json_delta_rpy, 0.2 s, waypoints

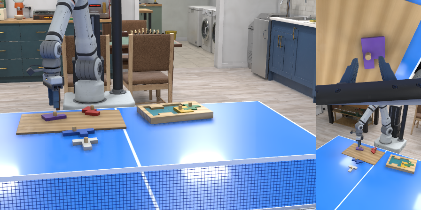R 429 -151 93, 0 0 -100, -93 -37 0, 42. Camera 2318 -30 581, -95 16 -26, 16 99 0

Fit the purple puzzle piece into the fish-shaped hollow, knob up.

{"arm": {"position": {"x": -0.5, "y": 0.9, "z": -7.2}}}
